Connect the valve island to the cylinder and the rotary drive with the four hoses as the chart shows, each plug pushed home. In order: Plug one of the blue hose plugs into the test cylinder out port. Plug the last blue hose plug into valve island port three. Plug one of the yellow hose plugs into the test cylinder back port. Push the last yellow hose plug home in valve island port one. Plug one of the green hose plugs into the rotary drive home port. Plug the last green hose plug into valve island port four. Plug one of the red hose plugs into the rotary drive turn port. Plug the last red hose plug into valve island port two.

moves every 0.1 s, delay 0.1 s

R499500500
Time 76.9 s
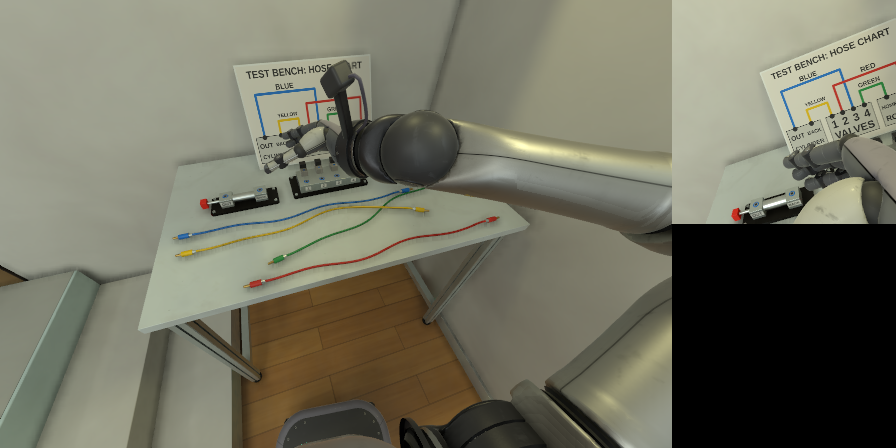C548 R481548327407536504509512599081t513490603i518589604m503590605r489590602e589540275

R499497499
R499491499e500491500
R499481499e500482500
R499472500e500473500
R499466500e499469499
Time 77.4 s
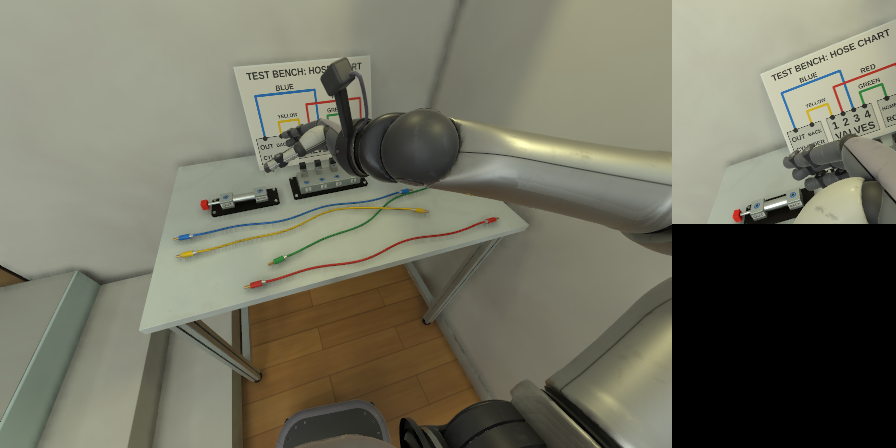C548 R481547327407536504509512599081t513490603i518589604m503590605r489590602e589540275

R499466500e499469499
R499467499e499470499
R498470499e500472500
R499473499e500473501
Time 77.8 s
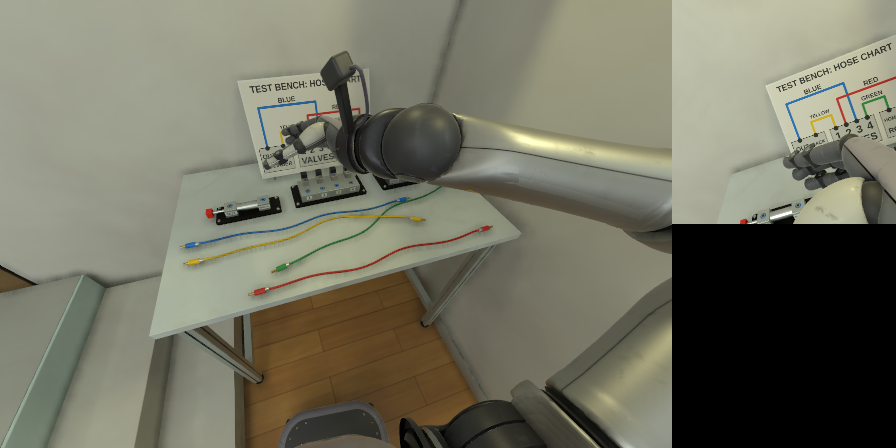C548 R481546327407536504509512599081t513490603i518589604m503590605r489590602e589540275

R499480500e501476501
hold
hold
hold
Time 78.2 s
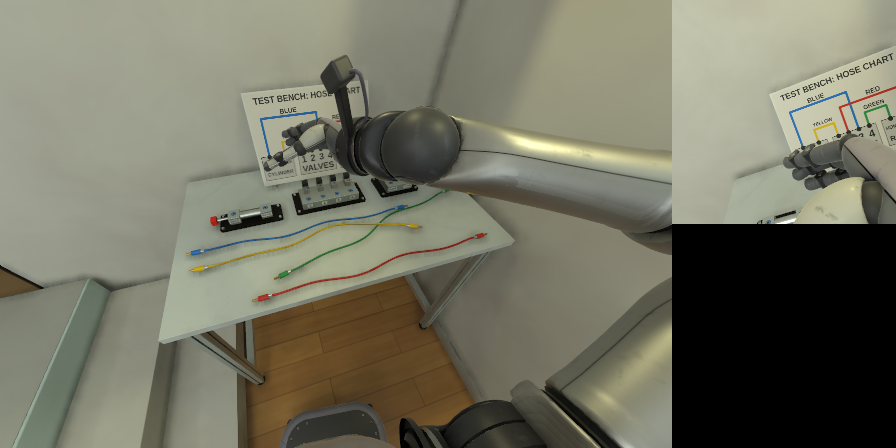C548 R481547327407536504509512599081t513490603i518589604m503590605r489590602e589540275

hold
hold
B502499501
B512495507
B527490516
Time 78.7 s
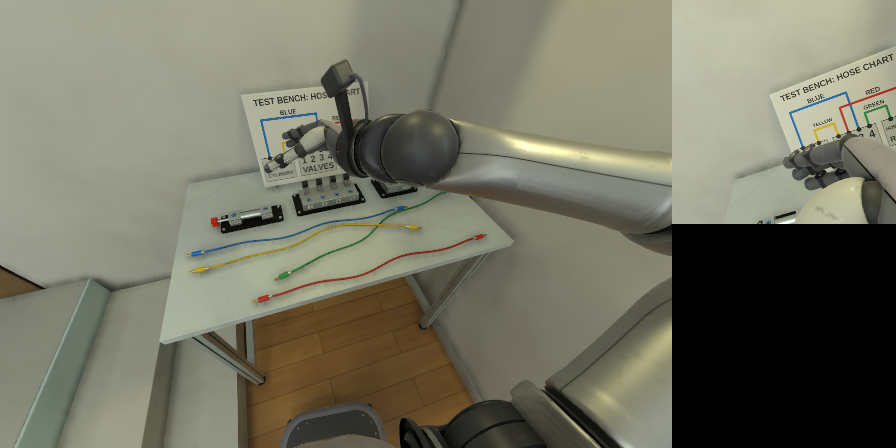C548 R481548327407536504509512599081t513490603i518589604m503590605r489590602e589540276

B542485525
B551482530
B552482531
B546484527
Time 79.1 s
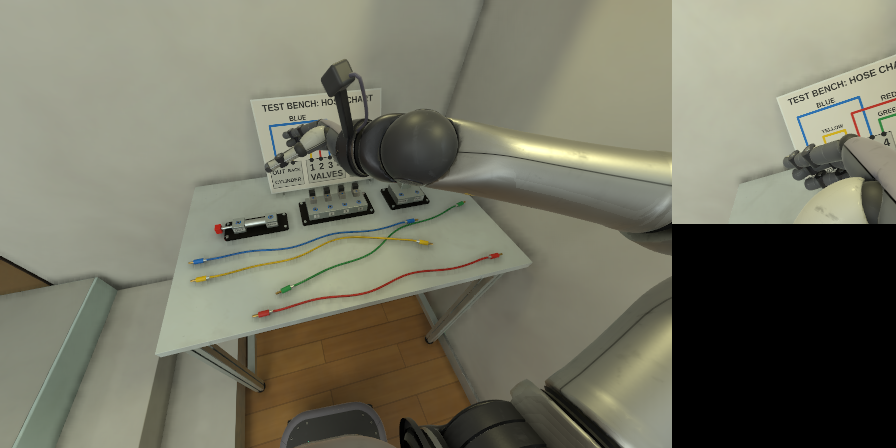C548 R481548328407536504509512599081t513490603i518589604m503590605r489590602e589540281

B534488520
B518493511
hold
hold
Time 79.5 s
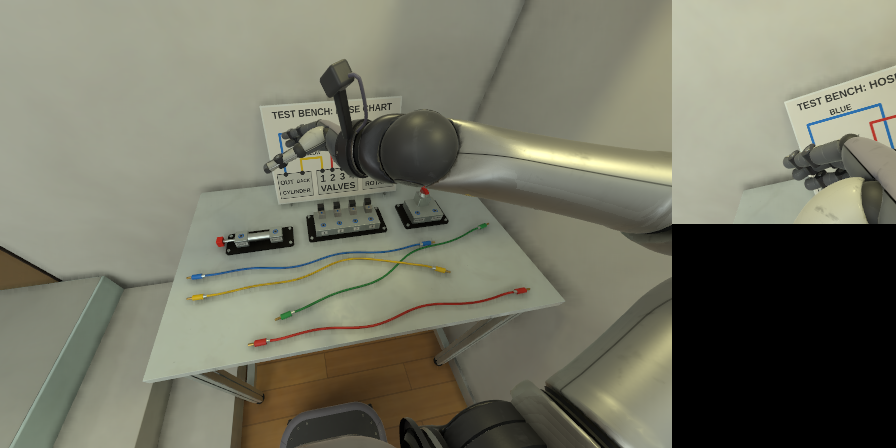C549 R481548326407536504508512599081t513490603i518589604m503590605r489590602e589540273

hold
hold
hold
R499500501
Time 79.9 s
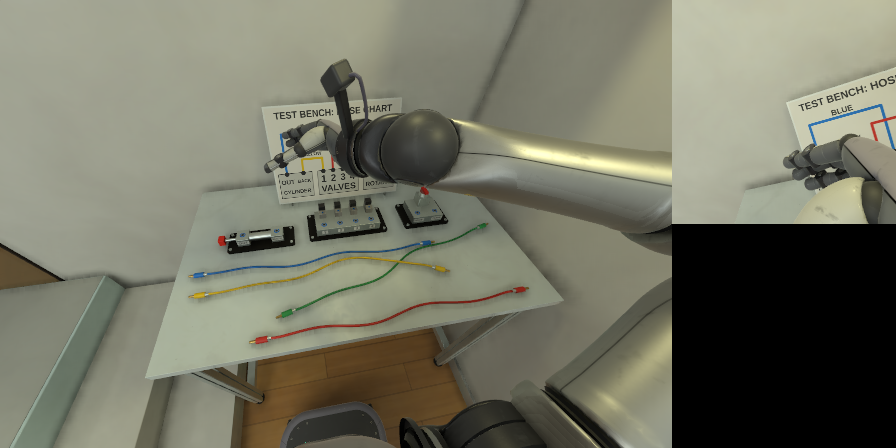C548 R481548327407536504509512599081t513490603i518589604m503590605r489590602e589540276

hold
hold
hold
hold
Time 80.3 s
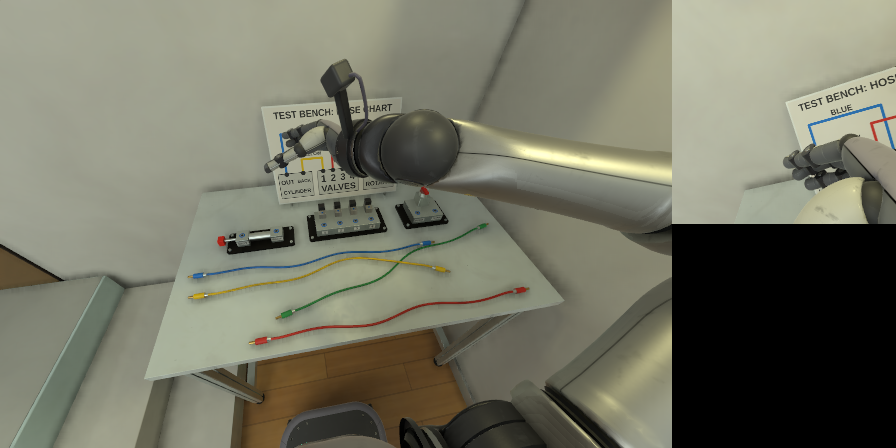C548 R481548327407536504509512599081t513490603i518589604m503590605r489590602e589540275

hold
Ri499500500m500492500r500497501
Ri497500500m500471494r500480500
Ri496500500m501453476r501451484
Ri496500500m502457464r502448462
Rm502475466r502465456
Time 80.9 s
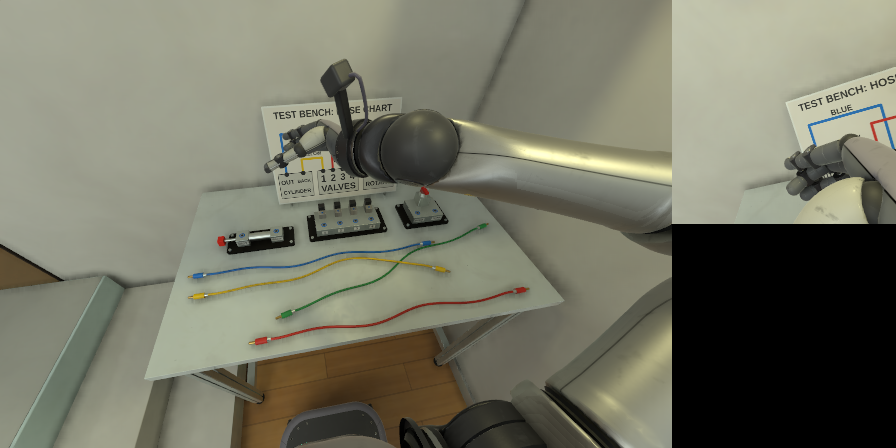C548 R481548327407536504509512599073t513490603i515589604m503562599r489568602e589540275

Rr501489471
Rr501499488
Rm500499495r500500495
R497501500500500499500t500505501i500494501r500500496
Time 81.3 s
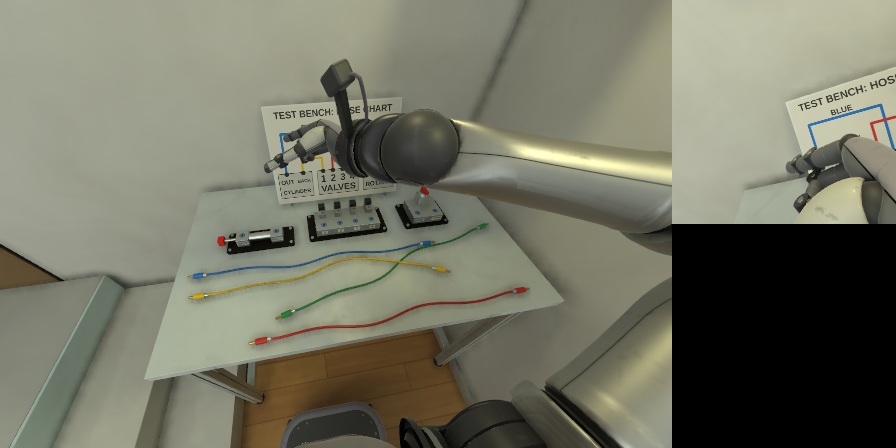C548 R481548327407536504509512599060t513489603i513588604m505537566r491533560e589540275

R491507501501498497500t500510499i500489495
R483514502501497494500t500512496i500488492m500500499
R472525504502495490500t500513489i500491489
R463534505503495488500t500511488i500492489
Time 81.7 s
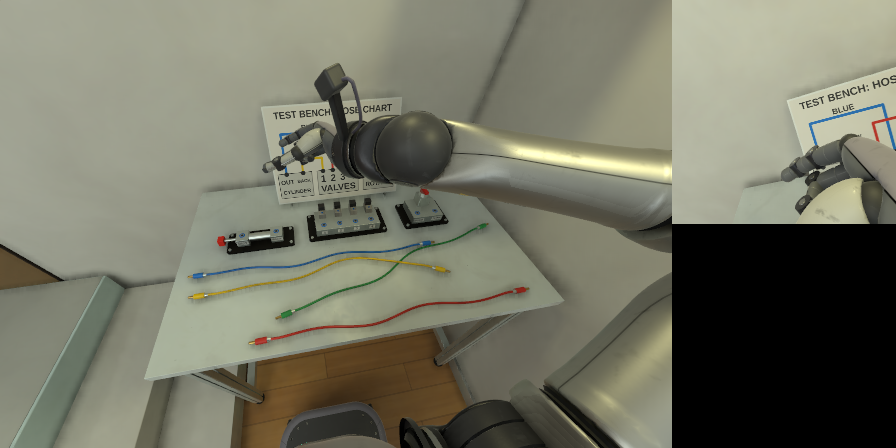C548 R479549327408538503507511599044t513499603i513575603m505536562r491533556e587539277

R455542506503494487500t500511490i500490493
R451547506503494487500t501511495i501490496
R449550506503494487500t501510498i501491499
R449552506503494487500t501505499i501495500
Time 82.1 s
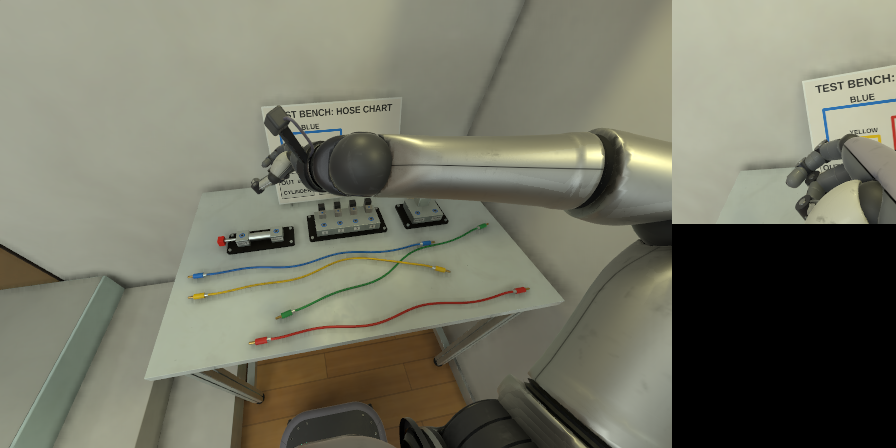C548 R467562329413550499503508600025t513513591i513564592m505536562r491533556e576534284

R450552505503494487500t500502500i500496500
R451553505503494488500e443509530
R451553505503494488500i500499500e442514527
R452554505503495489500t500501500
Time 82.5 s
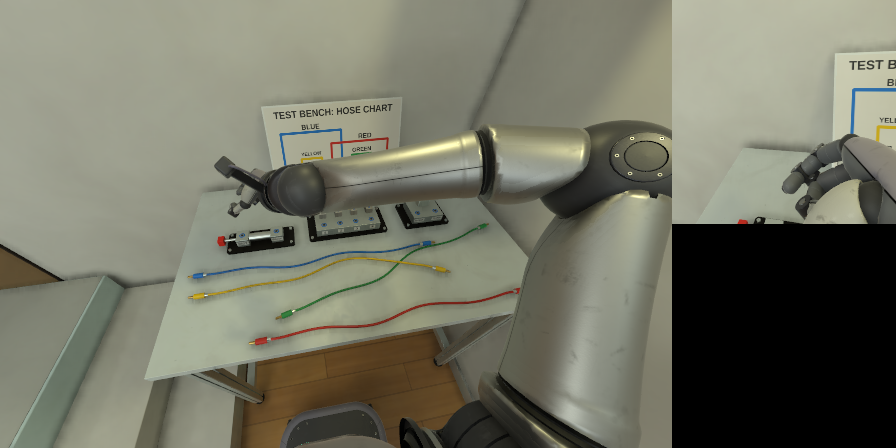C548 R452578331422562495497505600017t514518591i514558591m505536562r491533556e558534294

R453555504503495489500t500504498i501494498m500500499r500501499
R454556504503495489500t500502500i500499500m500501500
R455557503503495489500i500501500
R457557503503495490500m500500501
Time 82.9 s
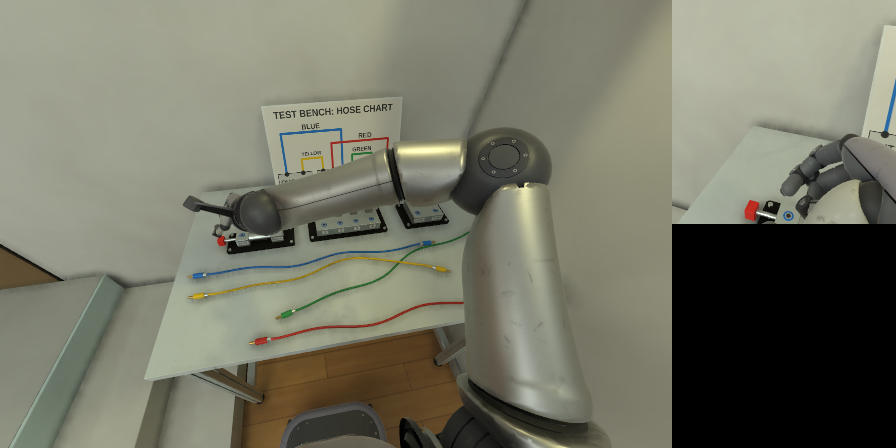C548 R437596333430571492491502600013t514520590i515555591m505536562r491534555e540539300

R459559502503496491500r500500501
R462559502503496492500
R467557501502497493500
R473551500502497494500
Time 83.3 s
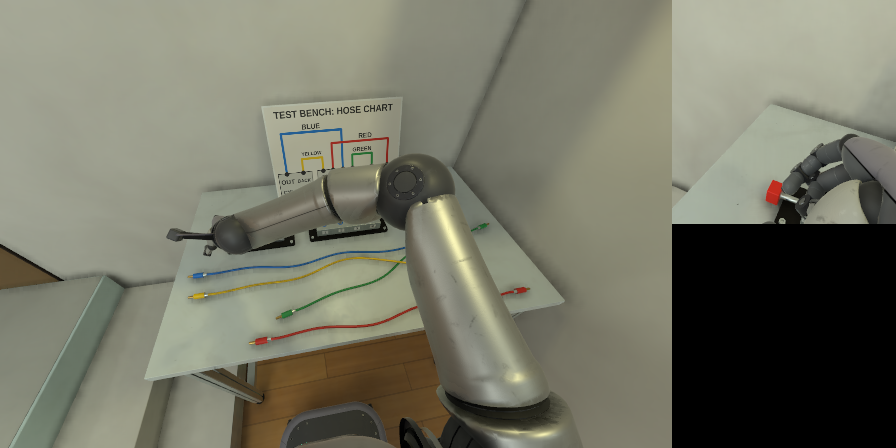C548 R425615334439579491486501599015t514520591i514558591m505537563r491534556e522549303

R481541499
R488531499
R494518499
hold
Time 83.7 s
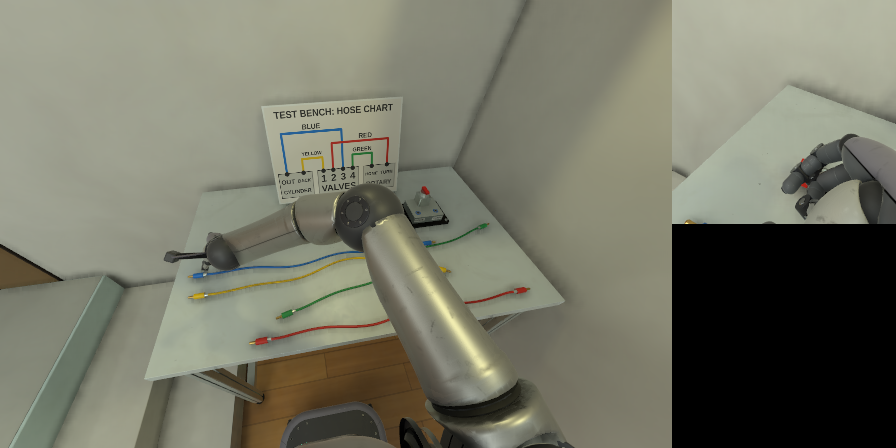C548 R418629334443582490484500599015t514520591i514558591m505536563r491534556e511559302

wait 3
R500499499
hold
R500498498
hold
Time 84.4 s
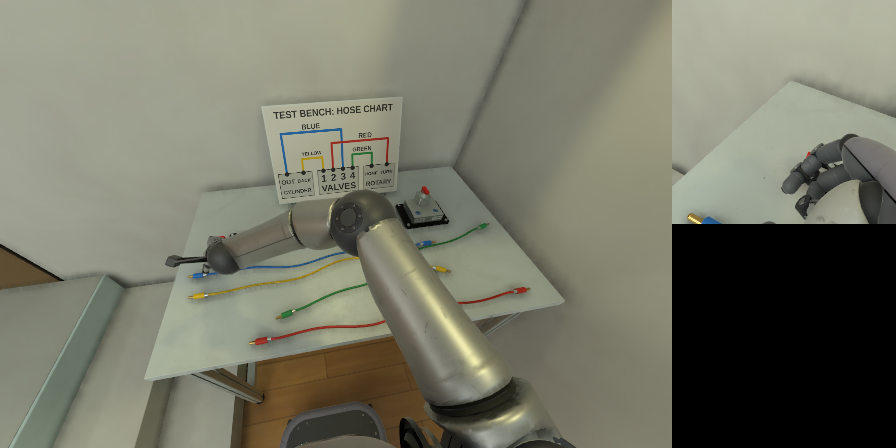C548 R417632334443582491484500599015t514520591i514558591m505536563r491534556e510560302

hold
hold
R492504497e495507499
R485509494e486514497
R477520491e481525495
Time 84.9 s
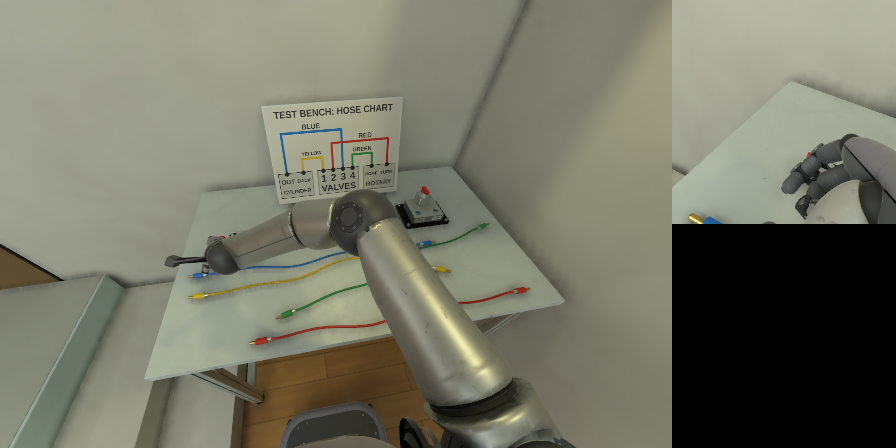C548 R416632333443582491484500599015t514520591i514558591m505536563r491534556e510560302

R475528490e480536495
R479532492500501500500e486544497
R486530494
R494523497e496531499
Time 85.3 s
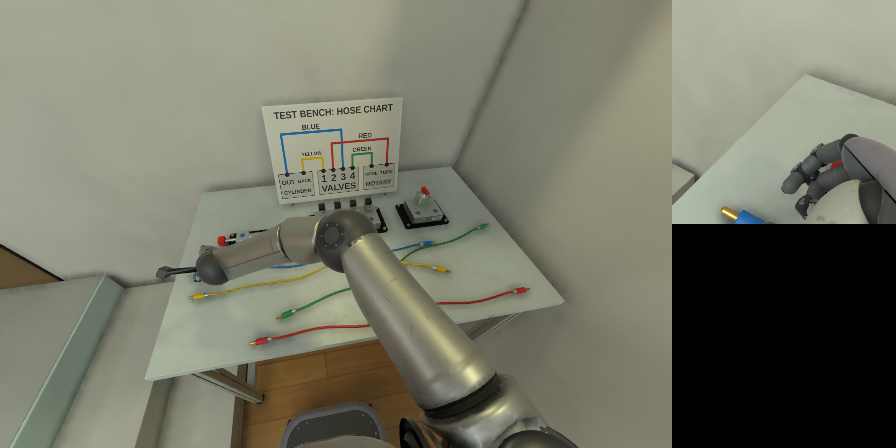C548 R409639331444582491484500599015t514520591i514558591m505536563r491534556e505570301

R497516498
R499511499500500500500
R500509500
hold
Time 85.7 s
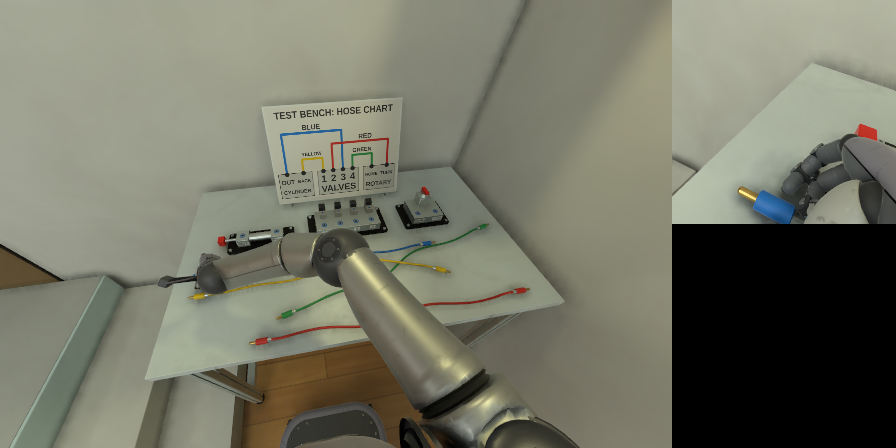C548 R408646330443582491484500599015t514520591i514558591m505536563r491534556e503578301

hold
hold
R500505499
R500506499r500499500
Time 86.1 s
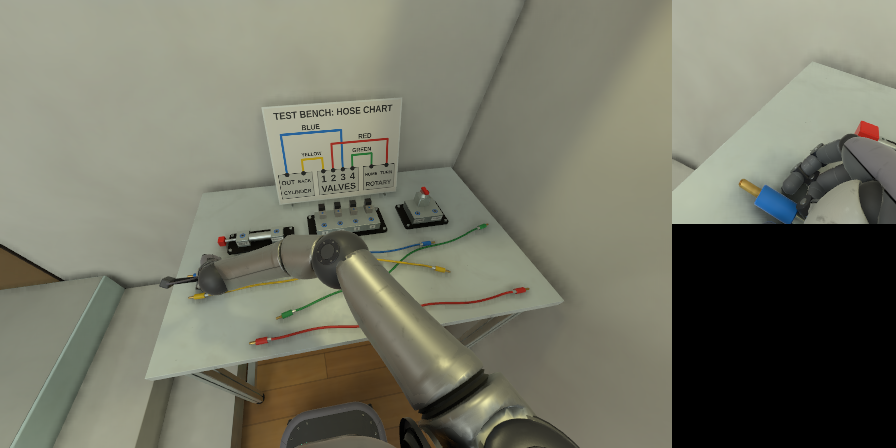C548 R407647331444582491484500599015t514520591i514558591m505536561r491534555e503579301

Rm500500502
hold
hold
R499501499m500500503
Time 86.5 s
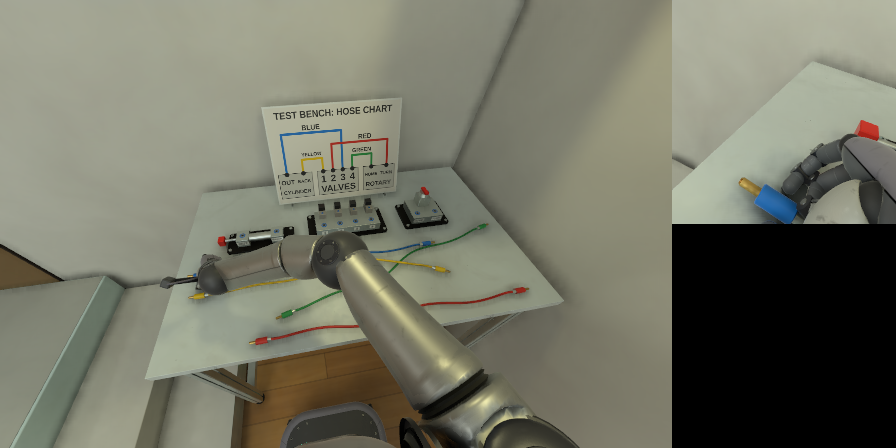C548 R407647331444582491484500599015t514520590i514558591m505536561r491533555e503579301

R499497498t500501500r501500501
R499498498
R500500498m500501503r501501501
Rr500501500
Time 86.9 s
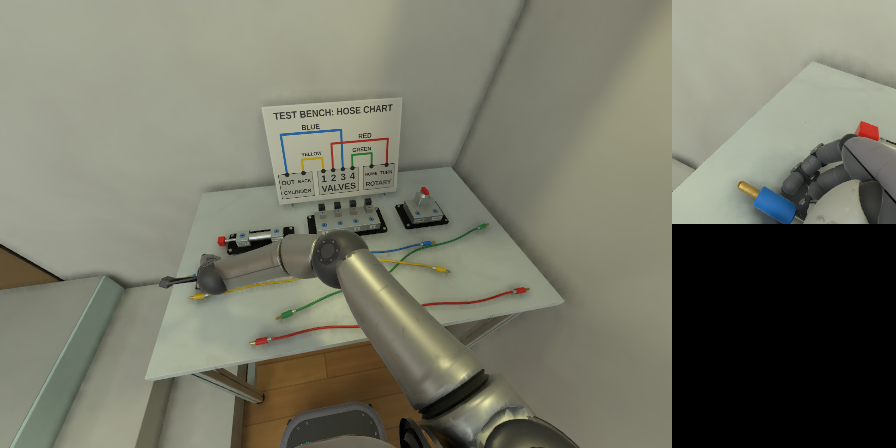C548 R408647330444582491484500599014t514521591i514558591m505536562r492533556e503579300

hold
hold
Rt500504500i500496500m499500500
Rm500500499
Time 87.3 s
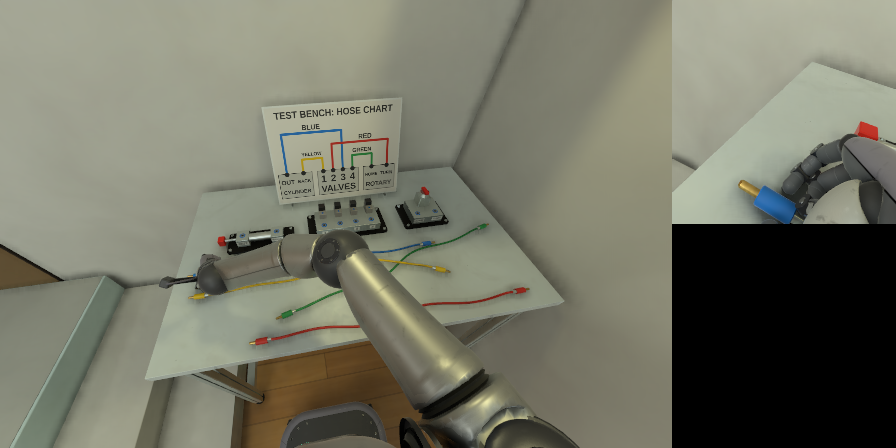C548 R408647330444582491484500599014t514521590i514558591m505537563r492534556e503579301

Rt500504500i500495500
Ri500495500
Rt500502500i500495500
Ri500495500
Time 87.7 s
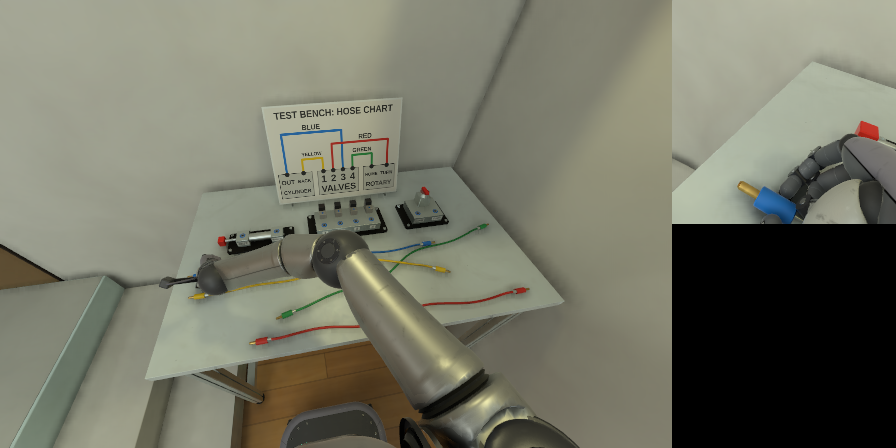C548 R408647330444582491484500599008t514525591i515553591m505537562r492534555e503579301

Rt500497500i501495500
Ri500497500
Rt501502499i501498499r499500500
Rt501507497i501496497m500500498r499500498
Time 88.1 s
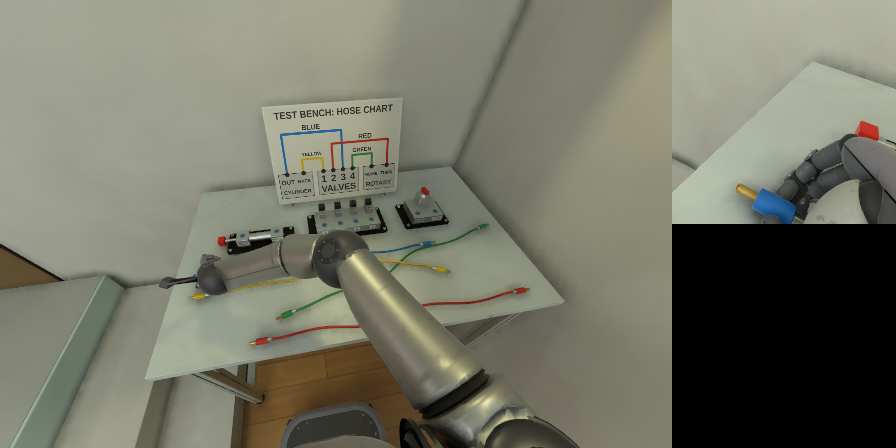C548 R408647330444582491484500599007t514523591i515549592m505537562r492534555e503579301

Rt501509497i501494497m500500497
R500498499t501508497i501494497r500500498
R500495500t501506498i501495498m500500497r500500498
R500490500t500504499i500497499r500500498
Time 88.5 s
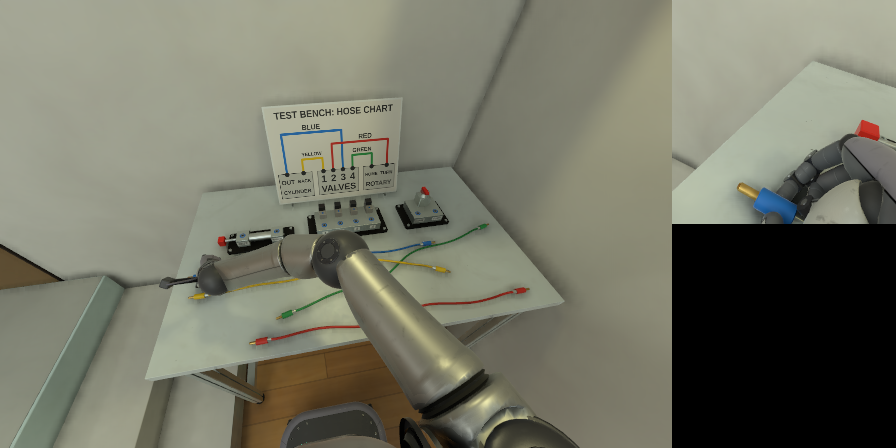C548 R408647330444582491484500599004t515526590i516548591m506537559r491534553e503579300

R500487500m500500497r500500498
R500489499i500497499r500500498
R500493499m500500498r500500498
Rr500501498
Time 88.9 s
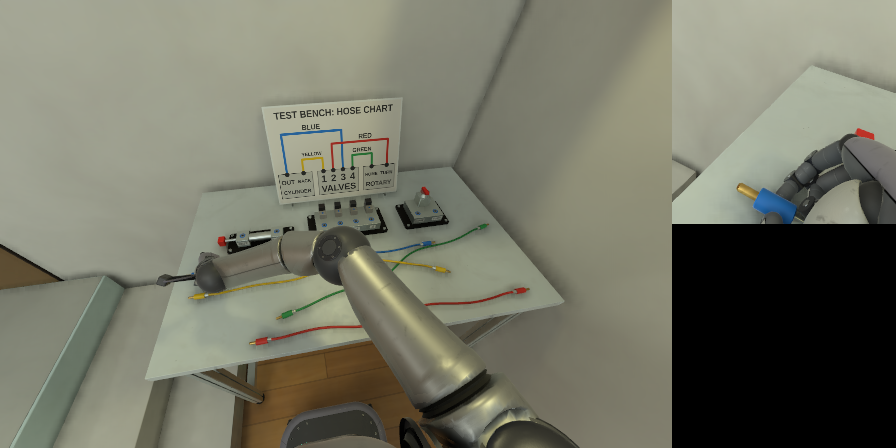C548 R408644330444582491484500599004t515526590i515548592m506537556r491534551e504577301

hold
hold
R500490500t501505498i501495498
R501479500t501508497i502492496
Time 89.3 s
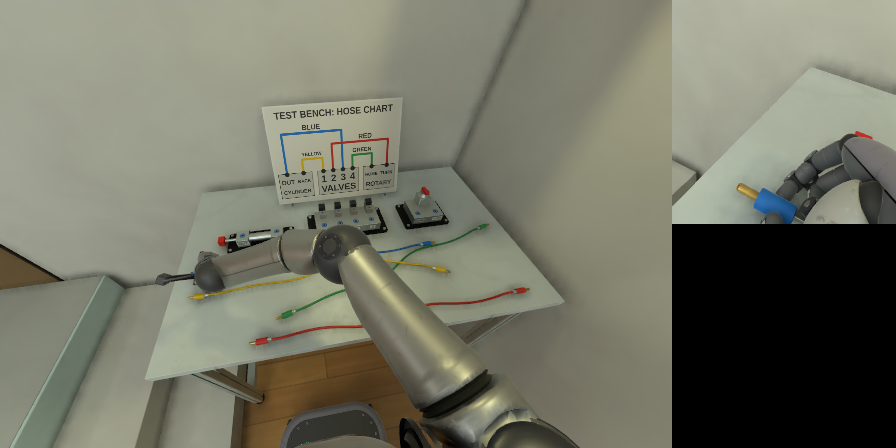C548 R408643330444582491484500599004t514526590i515548592m506537555r491535549e504576301

R502464502503498498500t501512495i502489494m500500499r500500499
R504455503506496495500m500501498
R505452505510492490500r500501498
R506454506513490487500
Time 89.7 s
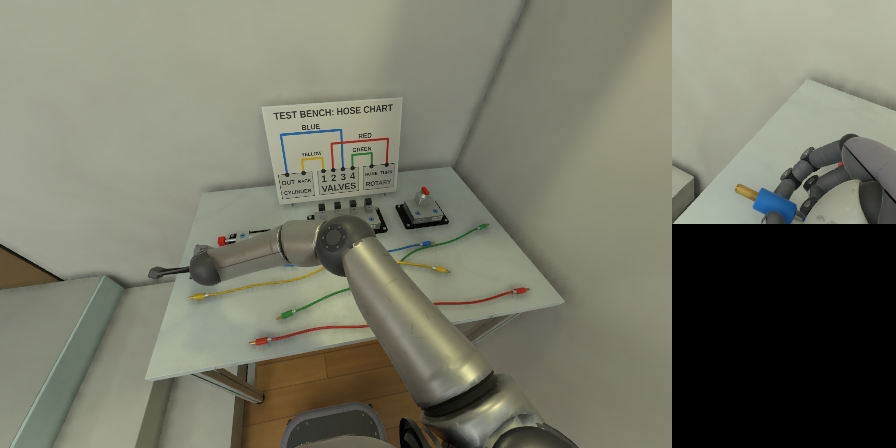C548 R408635331445583492483498598003t514527590i517548592m506537554r491535549e505570301

R507461507515488485500m500500499
R508467508516487484500
R509473508516487484500
R509477509516487483500t503512495e501482494
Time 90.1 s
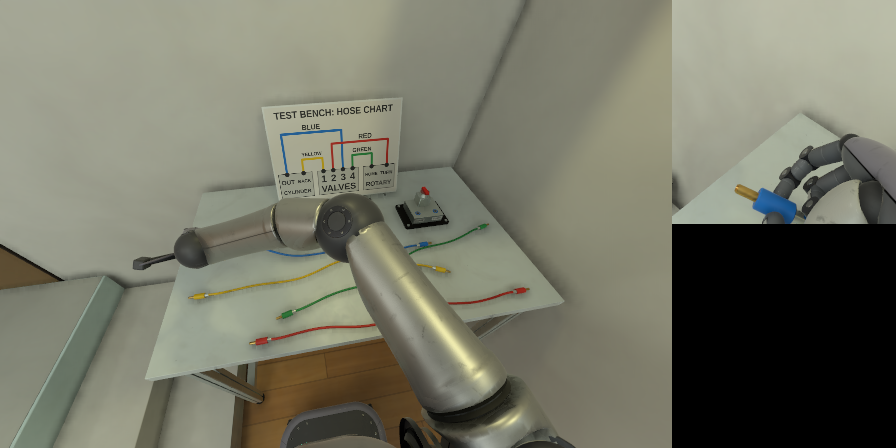C548 R411622333458591499470487595003t514527590i518548592m506538553r491536547e506559300

R509481509516487483500e501486495
R509484509517487483500
R509487509517487484500
R509489509517487484500
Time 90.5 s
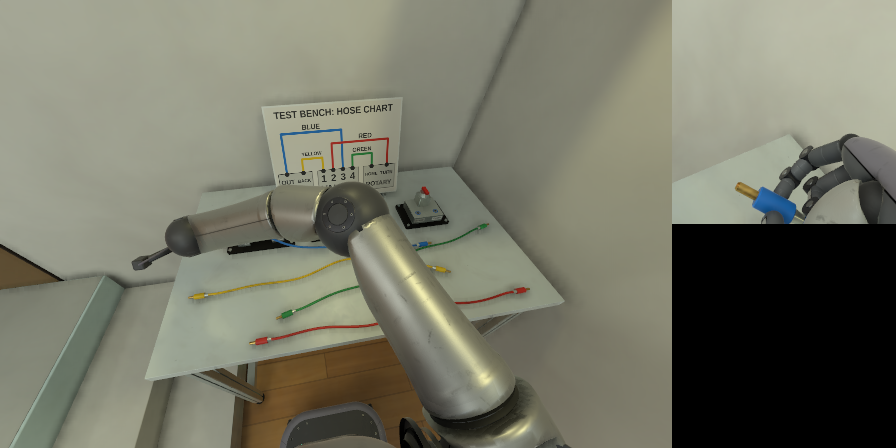C548 R414616337475596511454478586003t515527591i518548592m506538553r491536547e506553298

R509491509516487484500
R509492509516487484500
R509494509516487484500e502497500
R509496509517487484500e503499501
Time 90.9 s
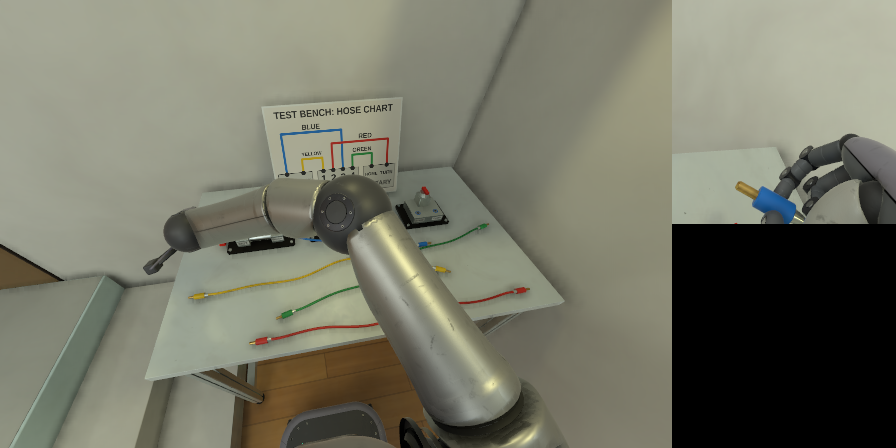C548 R417613340489596526438473574003t515527591i518548592m506538553r491536547e506549296

R510498510517488484500e502500501
R510499511517488484500
R510500511517488484500
R510501510517487483500e503502503
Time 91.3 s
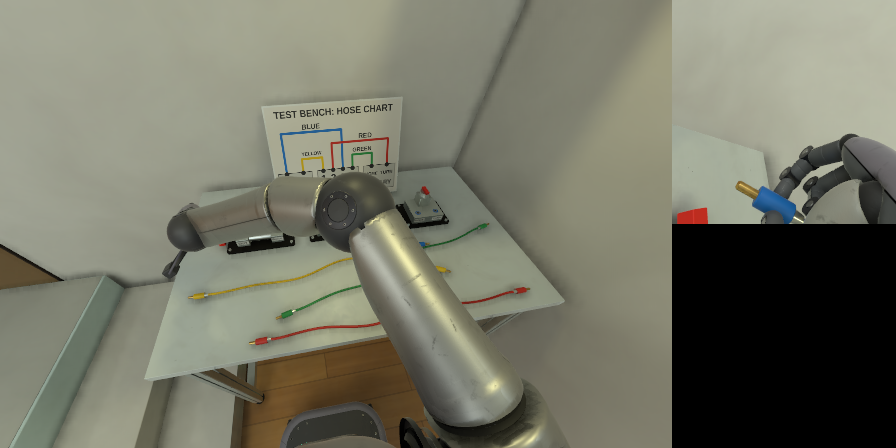C548 R420611344499591541426472561003t515527591i518548592m506538553r491536547e506549296

R510503510517487483500e504503504
R510505511516487484500
R511507512516487484500
R510509512516487484500e503508506
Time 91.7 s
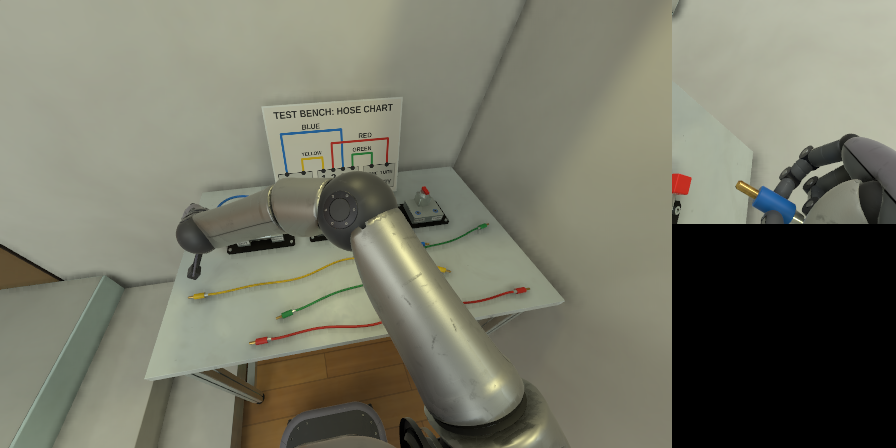C548 R424612348509580559412478543003t515527591i518548592m506538553r491536547e507549297

R510511512517487484500t503512494e504509506
R511514514517487484500e503510506
R511516514516488484500e500509504
R510519514515489485500e498510503
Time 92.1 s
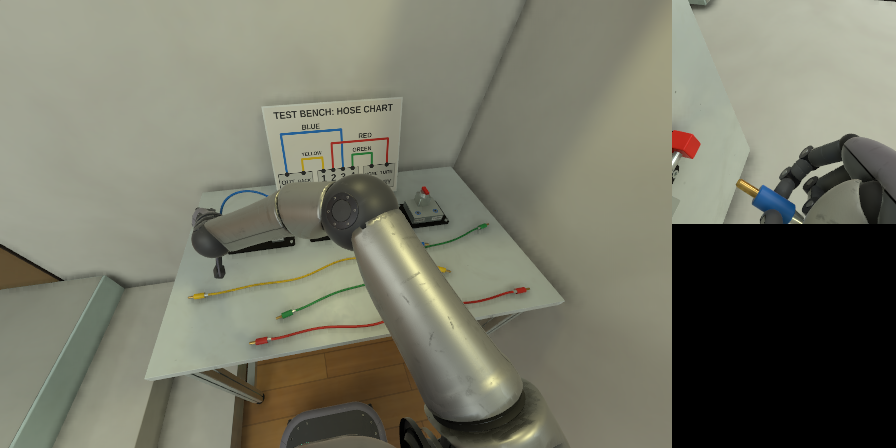C548 R427615353512566574404487527003t516527591i518548592m506538553r491536547e508551298

R508520513512491488500e498513504
R507520513509493492500e501518507
R505520511505496495500e505523510
R504518510
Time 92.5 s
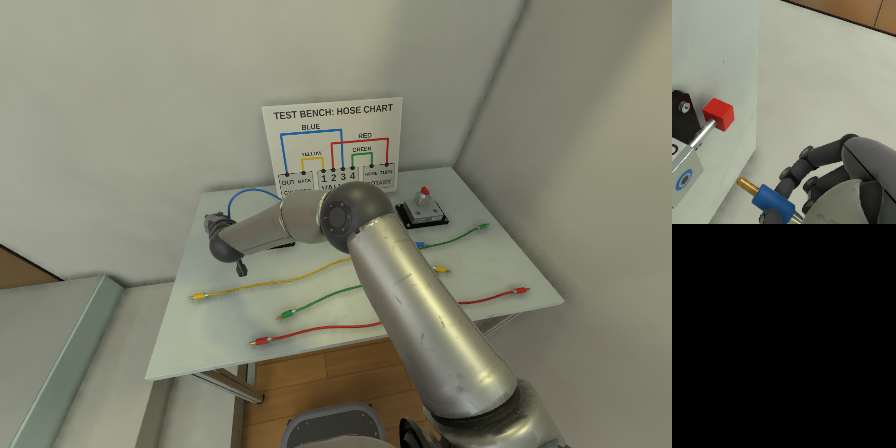C548 R430621358512553584401498515003t517527591i518548592m506538553r491536547e508555300

R502512506
R501506503
hold
hold
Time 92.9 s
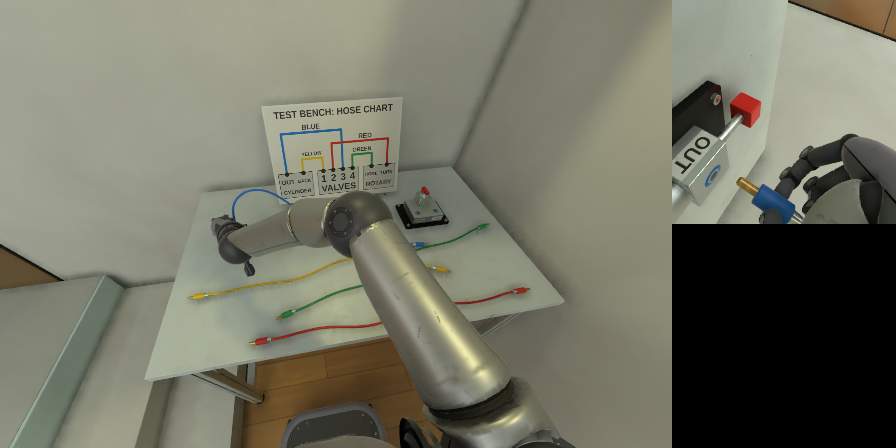C549 R431625360512551585401500513003t517527591i518548592m506538553r491536547e509560301

hold
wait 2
R501501503501500501500
R502504506502500502500
R502507508503500502500
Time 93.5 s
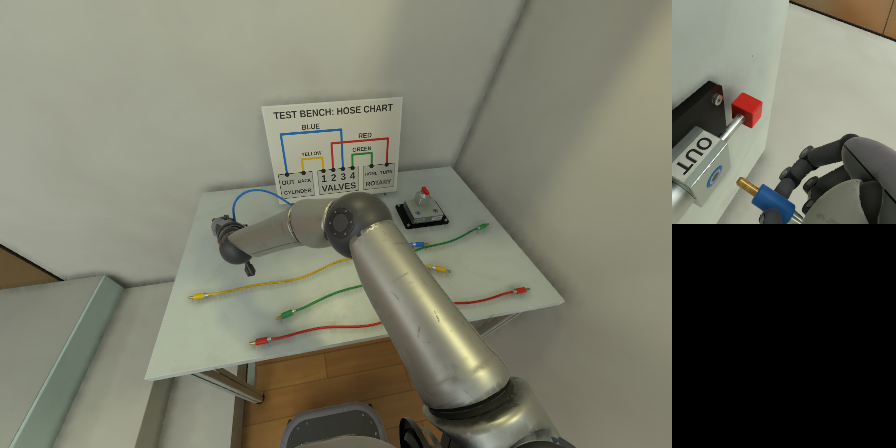C548 R431626361511551585401500513003t517527591i518548592m506538553r491536547e509561302

R501509506503500503500
R500508503503500502500
R500507501
R500506499
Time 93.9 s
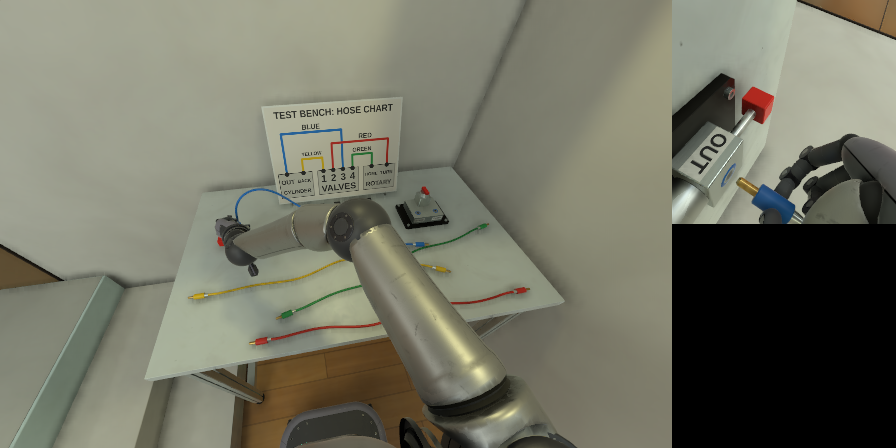C548 R431629363510549587401497514003t517527591i518548592m506538553r491536547e509564303

R500505499
R500504498
R500503498
R500502497
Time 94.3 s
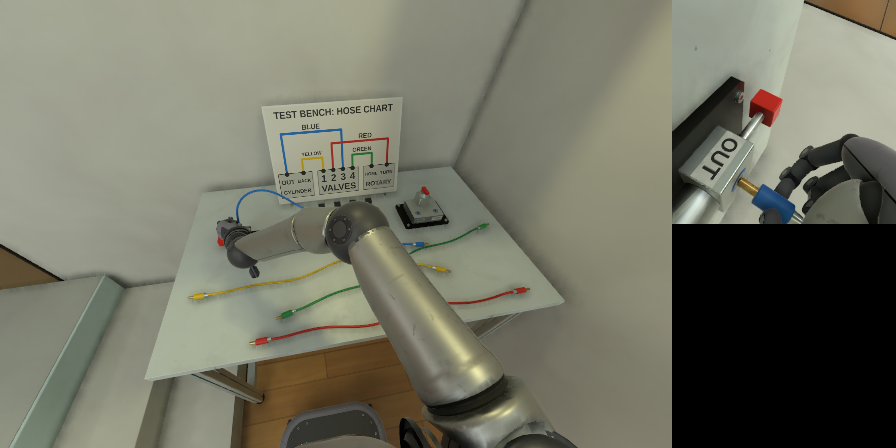C548 R432630363510548587401496514003t517527591i518548592m506538553r491536547e509566303

R499502496
R499503496
R499505496
R500505497t502513494i500488493
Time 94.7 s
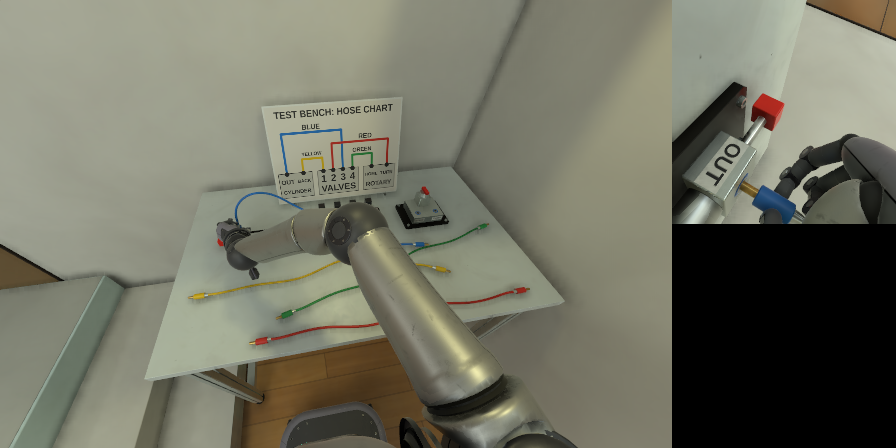C548 R431631363510548587401496513003t516527591i518548592m506538553r491536547e509566303

Rt503515492i501486491
Rt503517490i502484489
Rt504519489i503482488
Rt503521487i504481487
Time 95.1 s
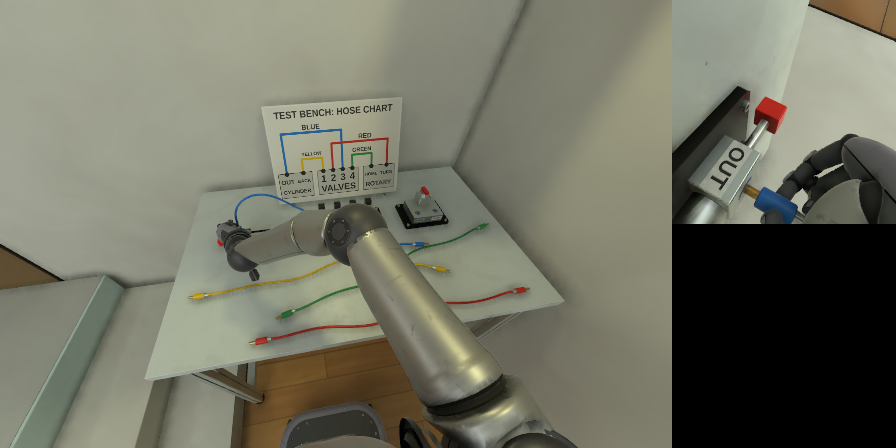C548 R431632362510548587401496513003t516527590i516547592m506538553r491536547e508567303

Rt504523485i505480485
hold
R500503499500500501500
R500505499500500502500
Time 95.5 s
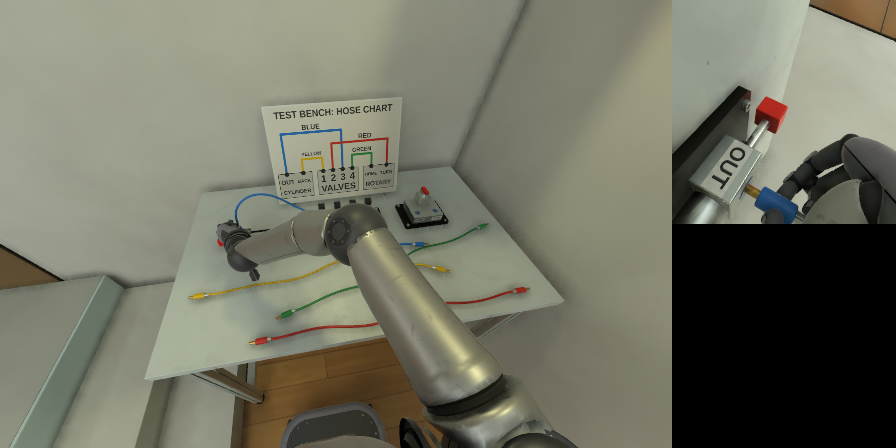C548 R431632362510548587401496513002t516528590i515547592m506538553r491536547e508567303

R501508499500500503500
R501511499500500503500
R501513499500500503500
R501515498
